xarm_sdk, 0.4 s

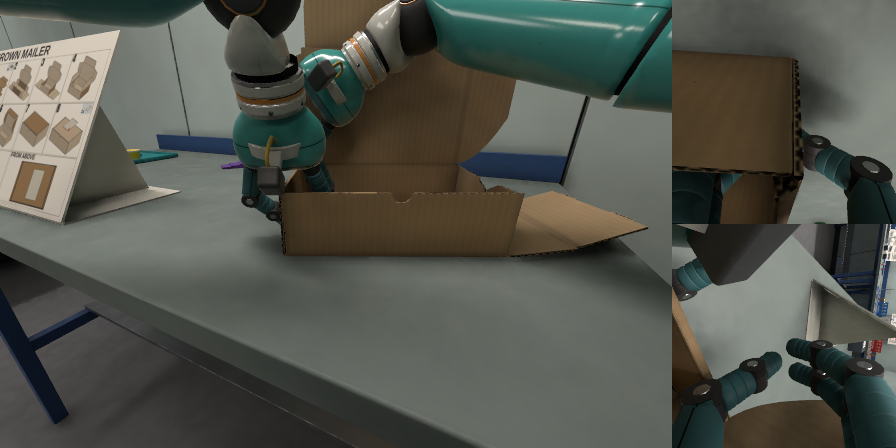R 586 128 112, 4 81 -58, 7 58 81, 4, tips 0 -10 144, 12 10 146, -12 11 145. L 526 81 23, 42 1 -91, -6 100 -2, 9, tips 0 11 142, 12 -15 145, -12 -14 145. Base. Head 4 22. Camera 196 6 152, 92 6 -38, 6 -100 0
right.set_servo_cartesian([585.9, 127.6, 111.9, 125.6, -1.8, 176.1])
right.set_gripper_position(25)
right.move_thumb(0.0, -10.2, 144.0)
right.move_index(11.5, 10.1, 145.5)
right.move_middle(-11.5, 11.0, 145.3)
left.set_servo_cartesian([525.6, 80.8, 23.1, -179.0, 24.7, -176.3])
left.set_gripper_position(58)
left.move_thumb(0.0, 11.0, 142.3)
left.move_index(11.5, -15.2, 145.0)
left.move_middle(-11.5, -14.3, 145.2)
base.move(0.0, 0.0, 0.0)
head.move(3.5, 22.2)

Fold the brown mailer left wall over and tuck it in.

right.set_servo_cartesian([586.8, 124.2, 82.7, 125.6, -1.5, 175.7])
right.set_gripper_position(15)
right.move_thumb(0.0, -10.7, 145.2)
right.move_index(11.5, 9.8, 146.5)
right.move_middle(-11.5, 10.1, 146.3)
left.set_servo_cartesian([525.5, 80.3, 19.5, -179.2, 24.5, -176.4])
left.set_gripper_position(0)
left.move_thumb(0.0, -7.5, 132.6)
left.move_index(11.5, 0.5, 138.8)
left.move_middle(-11.5, 2.2, 138.3)
base.move(-0.1, -0.1, 0.0)
head.move(3.5, 22.0)
